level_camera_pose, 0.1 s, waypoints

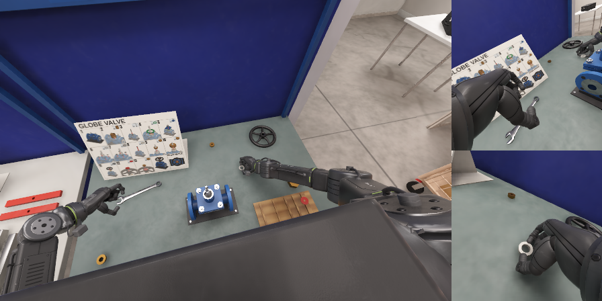R 83 791 382, -36 93 -7, -23 -2 97, 13, tips 14 21 91, 14 56 92, 5 37 57, -8 34 52, -18 33 47. L -365 594 160, 39 92 9, -11 14 -98, 24, tips 14 -14 91, 13 -65 91, 6 -36 62, -8 -34 55, -18 -33 50. Base. Head -13 58. Camera 796, 0 85 53, 100 0 0
R521698345464593493477498597013t500500500i500500500m500500500r500500500l500500500 L409649290539592509489514402024t500500500i500500500m500500500r500500500l500500500 B500500500 E500500

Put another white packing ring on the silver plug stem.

R518680342466593485456498590010t500501499i501496498l500501500 L409648290539592509488515402024m500500499 B500499500 E505500
